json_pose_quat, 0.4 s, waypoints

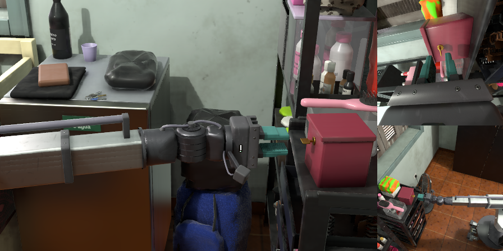R 848 238 941, 99 15 0, 0 0 -100, 24. Camera 745 -688 1408, -8 90 -43, 100 10 1
{"arm": {"position": [0.848, 0.238, 0.941], "rotation": [0.536, -0.535, 0.462, -0.462], "gripper": 0.024}}

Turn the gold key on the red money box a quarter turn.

{"arm": {"position": [0.893, 0.246, 0.941]}}
